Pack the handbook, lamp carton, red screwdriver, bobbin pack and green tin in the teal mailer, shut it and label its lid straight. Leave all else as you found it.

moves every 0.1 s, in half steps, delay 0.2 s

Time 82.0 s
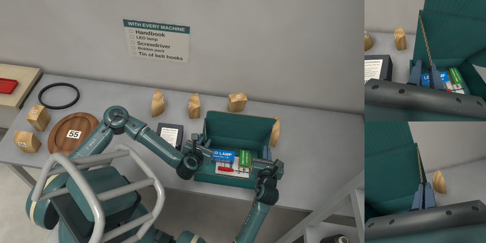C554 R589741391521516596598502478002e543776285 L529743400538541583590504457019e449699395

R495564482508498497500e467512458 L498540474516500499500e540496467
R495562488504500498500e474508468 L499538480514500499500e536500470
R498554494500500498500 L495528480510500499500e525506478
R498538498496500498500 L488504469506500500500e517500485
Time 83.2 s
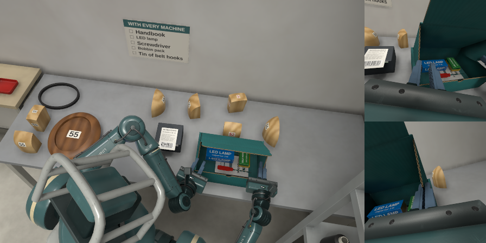C554 R588755385520500598598503480002e536779272 L524749382539526588590509457018e461695384

hold
L502502502
hold
L502502502
hold
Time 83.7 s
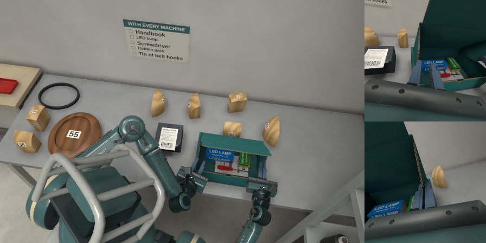C554 R588755385520500598598503480002e536779272 L524749382539526588590509457018e461695384

hold
L513476489494504502482
L527448476488510505500
R502510502 L536430468486514505500
L540422465484516505500
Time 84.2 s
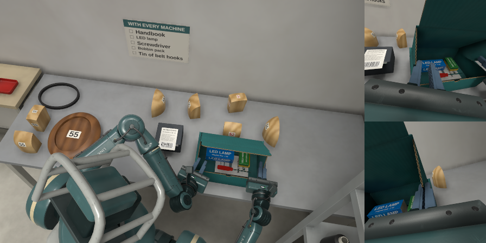C554 R588755385520500598598503480002e536779272 L526745381541529587589509455012e461694384

L544416463482516507500
L544414465482518507500
L546416473482518507500
L549420489482518505500
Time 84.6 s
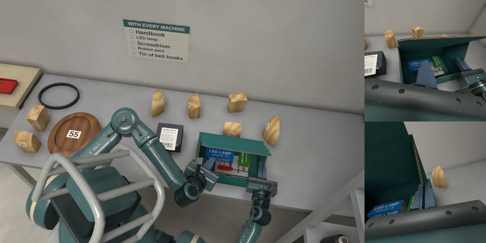C554 R588755385520500598598503480002e536779272 L534728373548542577583508445000e459685384

L555434520482518505500
L557454550482518505500
L556488564482518505500
L552518561484516505500
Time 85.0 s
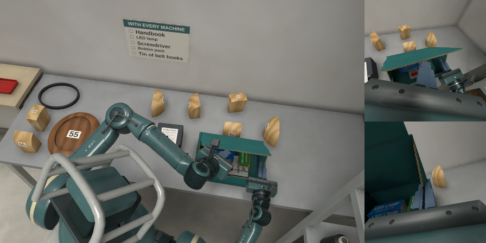C554 R588755385520500598598503480002e536779273 L546713373554554564575504434000e456680384

L534532530490510505500
L512536495
L498538476
L496538472e508506495
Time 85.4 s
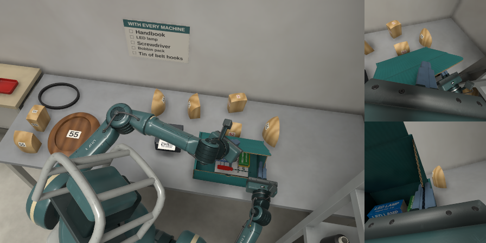C554 R588755385520501598598503480002e536779273 L554716381558562553568500427000e455685386

L496540474
L497544478
L499550482502500498500
L499552488506500496500
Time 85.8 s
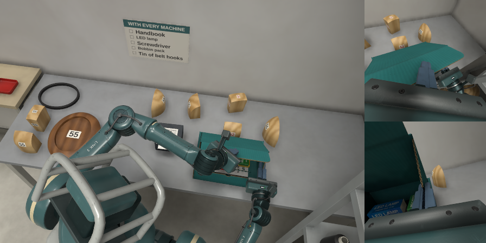C554 R588756385520501598598503480002e536779272 L554724376558561554568500427000e457687386

L498552494508500493500
R502500502 L500552502507500491500
L501552510509500491500
L501548518509500491500
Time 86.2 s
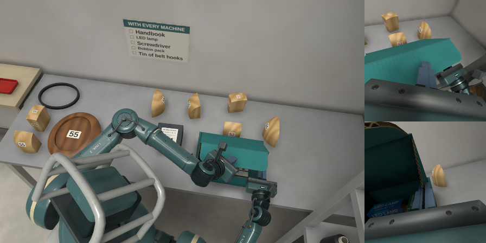C554 R588756385520501598598503480002e536779272 L554733374562554557568500427000e458692386

L502546524509498489500
L502542530509498489500
L504538536509500489500
L505532542509500489500
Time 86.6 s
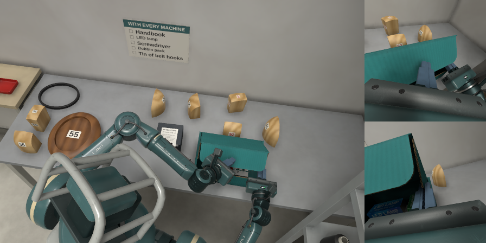C554 R588756385520501598598503480002e536779272 L554740378566545561568500427000e458696387

L505528548511498489500
L505522552511498489500e494514506
L506514554509498491500e494510506
L505504548506498494500e492500507
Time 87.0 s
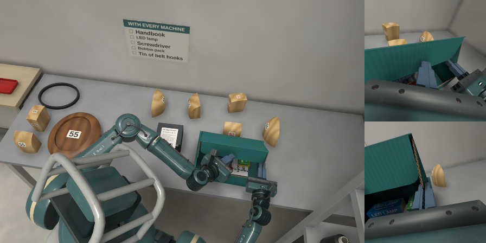C554 R588756385520502598598502480002e536779273 L555745386569534564567500426000e457701389

L501504510498498500500e502492498
L494500470493498509500e509492491
L493492448489500513500e507484491
L495482448487500515500
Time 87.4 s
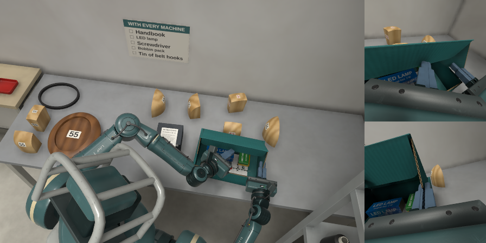C554 R588756385522503598598501478002e535779273 L556746390570531564568500427000e456701390

L496486470491500511500
L499496490
hold
hold
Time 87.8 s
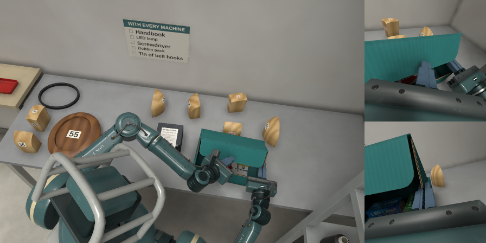C554 R588756385521503598598501479002e535779273 L554744381567542562568500426000e458698388

R498502498500498502510
hold
R500502500
hold
R500500496
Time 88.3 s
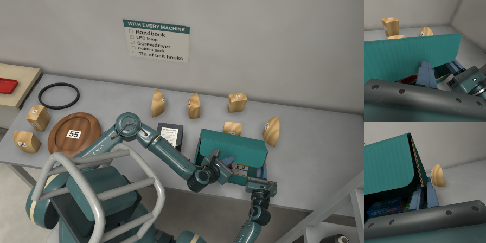C554 R588756385521503598598501479012e535779273 L555744382567541562568500426000e458698388

R494496470
R486492445498500502500
R478480433492500503500
R474466438482500503500
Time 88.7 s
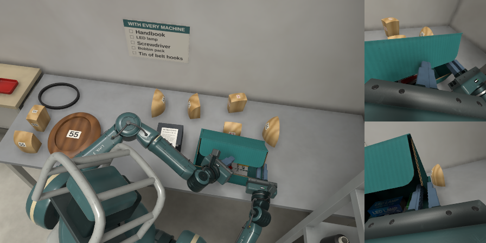C554 R588756382521503598598502479012e535779270 L555744382567541562568500426000e458698388

R476444470474498504500
R480426505468498506500
R488416531466500506500
R493416545468502506500
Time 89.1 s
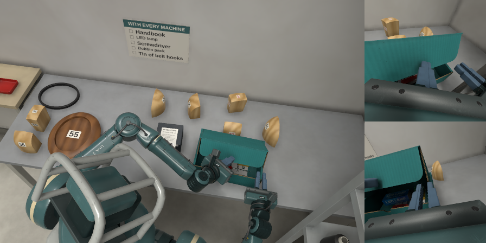C554 R583749371520515597598502479012e535778263 L555744382567541562568500426000e458698388

R496420556468502506500
R498432566468502506500
R501464574468502504500
R503496576470500504500
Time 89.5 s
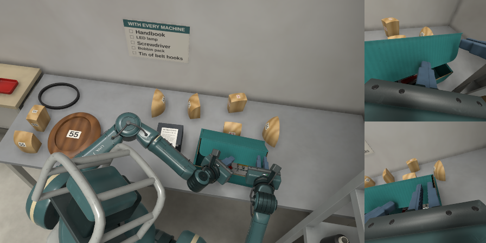C554 R581730380520539590598501478012e557767284 L555744382567541562568500427000e458698388

R502518558476500506500e506466568
R498526536482500503500
R497518518
R498506506498500500500
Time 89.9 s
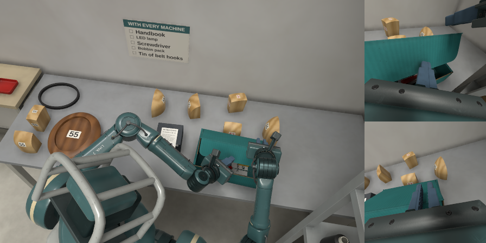C554 R581728395518560578597500477012e565753305 L555744382567541562568500427000e458698388

hold
hold
R497518482 L495512508500508500500
R492536464 L491524515500514500500
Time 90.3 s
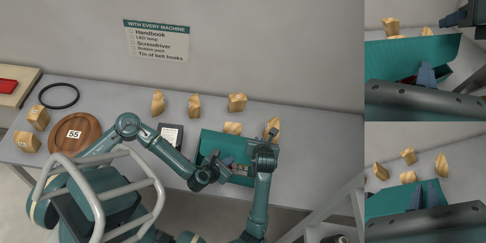C554 R581730397518562577597500477012e565753305 L555744382567541562568500427000e458698388

R489540459 L492532507498510502500
R491536460 L496534494496502504500
R492536462 L499534486494500506500
R492538466 L499532486494500506500
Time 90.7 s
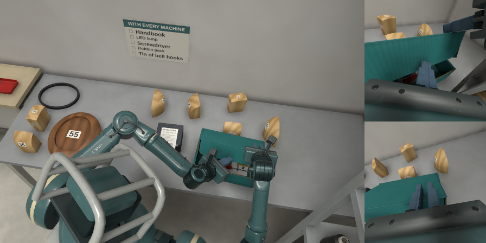C554 R579735391519561577597500477012e564758298 L553748383571542557563500422000e455700391

R492538470 L497526486494500506500
R492538472e484522463 L497522486494500506500e508500493
R494536476498498502500e482520469 L499516486494500506500e508498493
R495534480 L499512488496500506500
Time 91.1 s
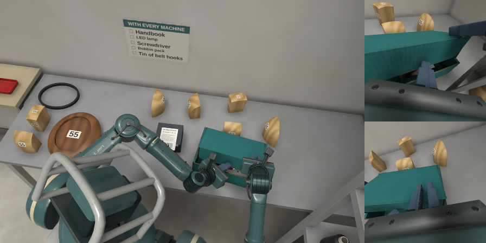C554 R578742384519561577597500477012e562763288 L552755380568548555563500422000e456703390

R497524488 L499508492498500504500
L500502498
hold
hold
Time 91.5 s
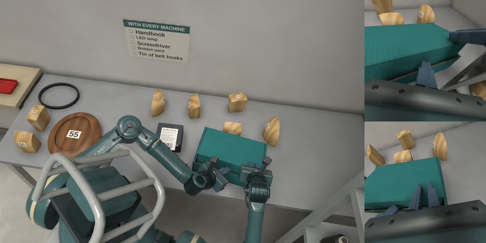C554 R577748380518561577597500477012e559766282 L552759377566553553563500422000e457703389

R500506498498502500500 L500496500
R495516492498510500500 L491492489500508500500
R493528484498516500500 L480484477500516500500
R493534486498512500500 L468474470500514500500
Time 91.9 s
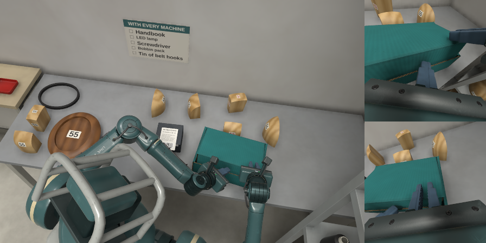C554 R577748379518561577597500477012e558766282 L552759377566553553562500422000e457703389

R495540492 L460464471
R500542496 L457458479
R500540500500500500500 L457456489e477466512
R500536502 L464466496500500500500e477472512
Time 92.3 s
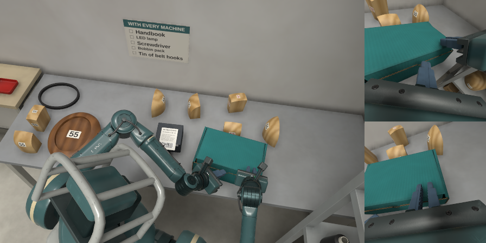C554 R575755377525562575595500469012e554769278 L545753371570553547556500417000e453699392

R500532502 L476478500e481480509
R500520502 L488490503
R502508502
L500502500
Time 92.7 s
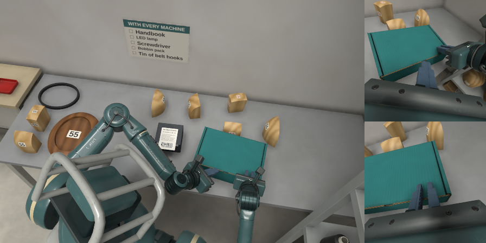C554 R575763377525561575595500469012e551772274 L537745370570553547556500417000e447693395

hold
hold
hold
R498476502498498500540 L481488515500504502500
R492450503500496498540 L458476531500508504500
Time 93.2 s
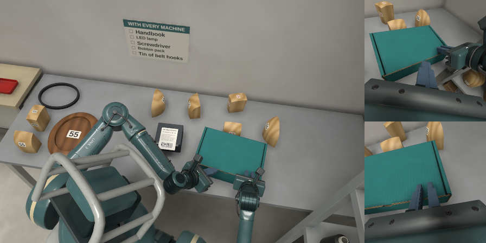C554 R576763377525561575595500469012e551772274 L537745370570553547556500417000e447693395

R473444510503488490539 L439466544498512504500e410466536
R455464515505478482500 L431462547498514506500e394460533
R447482517507472478500 L427458551498516506500e381462526
R445490518507472478500 L429458551498516506500e379468516
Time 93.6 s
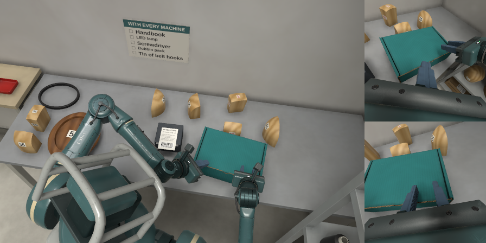C554 R571755378523559577597495475039e554770277 L527740377572556542550501414000e436689400

R443494518507472480500 L427460549498514506500e380470504
R443496518509472479500 L427460549498514506500e379474494
R445496516509472477500 L429460549500514506500e381478486
R443496516507472478500 L429462551500514506500e384484477
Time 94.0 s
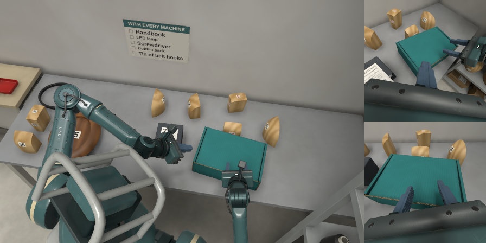C554 R560753383515552584598480496055e554769276 L511731388573560533540502408000e409681404

R443494518507472480500 L429462551498514506500e392492471
R443494518507472480500 L431462549498514506500e404498468
R443496518507472478500 L444468538500512506500
R441496518509472477500 L460478527500508504500
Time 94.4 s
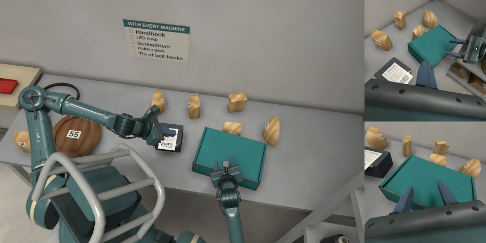C554 R547751386505546589592463514055e555769275 L495723399573563525530503405000e384678399

R443496518509472479500 L479490515
R441496516507472480500 L492498505500502502500
R443496516507472478500 L500500500
R443496516507472478500
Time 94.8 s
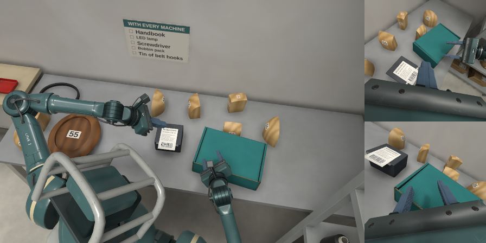C554 R534751390493541591580447530055e556768278 L488719403573565521525503403000e372679395

R441496516507472480500
R441498516507472480500
R443498516507472480500
R443500516507472478500
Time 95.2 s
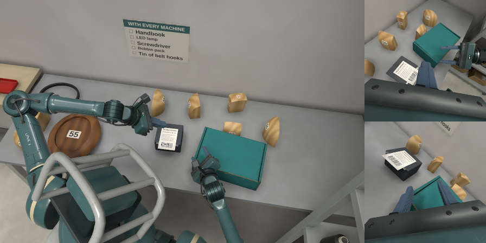C554 R521750394480538590562433542055e558766283 L488719403572566521525504403000e372679395

R443500516507472478500
R443502514507472480500
R445502514507472480500
R447504513509472477500
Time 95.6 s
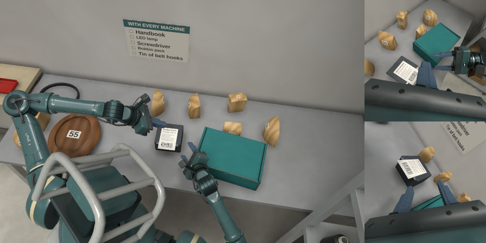C554 R509750398468538587540422549055e560764291 L488719403572566521525504403000e372679395

R449506515509474479500
R451506513507476482500
R463504510503480484500
R474502506501486490500
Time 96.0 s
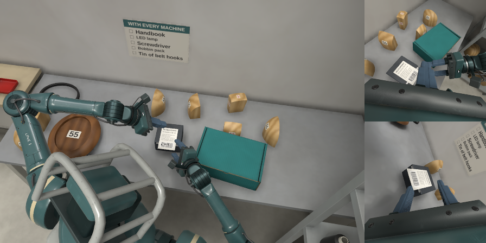C554 R497751401457540581516415550055e560761299 L488719403572566521525504403000e372679395

R486500503502492494500
hold
hold
hold
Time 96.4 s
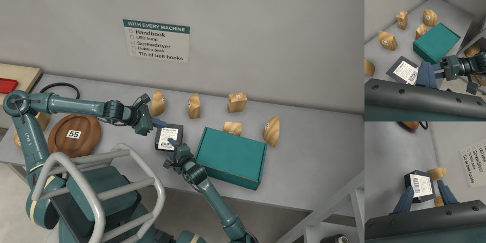C554 R492751402453542578505413550055e560759304 L488719403572566521525504403000e372679395

R500524504500502502500
R501548510
R497556516500502500500
R493548522500504500500
R490532525
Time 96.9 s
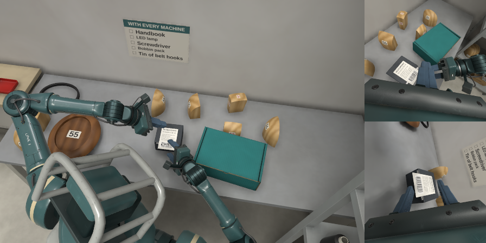C554 R492756403453541578506413550055e559761303 L488719403572566521525504403000e372679395

R488518527
R486508527
R486506525
hold
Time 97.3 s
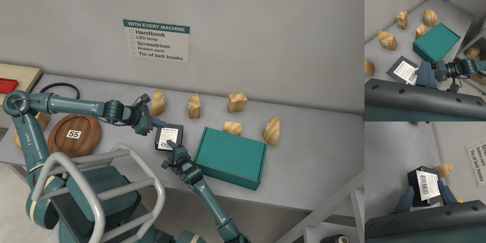C554 R490764409455541579507413550055e554764305 L488719403572566521525504403000e372679395

R498500504
hold
hold
R500500500500500500460
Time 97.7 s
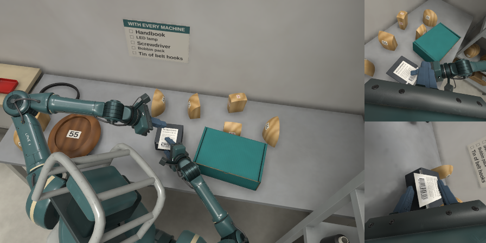C554 R488764412455541579507413550055e552764308 L488719403572566521525504403000e372679395

R500500500500500500460
R500500500500500500460
R500500500500500500460
R500500500500500500466
hold
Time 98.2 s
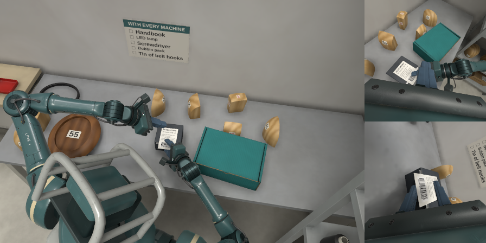C554 R488764412455541579507414550030e552764308 L488719403572566521525504403000e372679395

hold
hold
hold
hold
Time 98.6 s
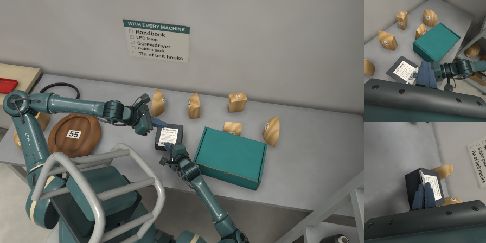C554 R488764412455541579507413550000e552764308 L488719403572566521525504403000e372679395

R500472498
R500442494500500500500
R505426490 L500500500
R517424489502502500500 L506502500
